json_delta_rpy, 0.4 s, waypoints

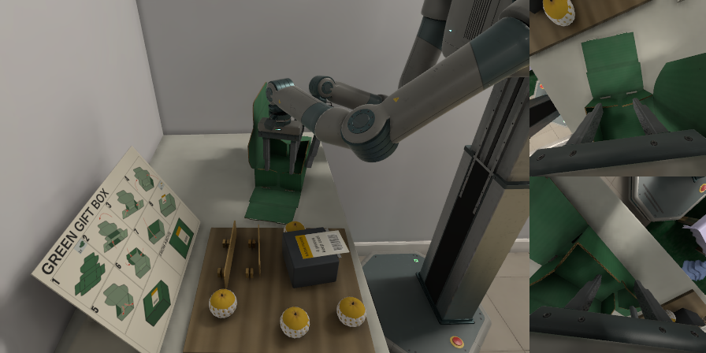R 504 -117 67, 27 32 -91, -56 82 13, 76. L 582 -40 86, 1 0 -100, 96 -28 1, 71. Base. Camera 634 897 689, 0 -83 -56, -100 1 -1

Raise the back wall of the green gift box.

{"right": {"position": {"x": -10.1, "y": -81.0, "z": 43.3}, "rotation": {"roll": -3.8, "pitch": -8.9, "yaw": -25.7}, "grip": 0.30}, "left": {"position": {"x": 0.8, "y": 3.0, "z": -20.9}, "rotation": {"roll": 0.1, "pitch": 0.4, "yaw": 0.0}, "grip": 0.56}, "base": {"forward": 0.1, "left": -0.2, "turn_left": 0.0}}
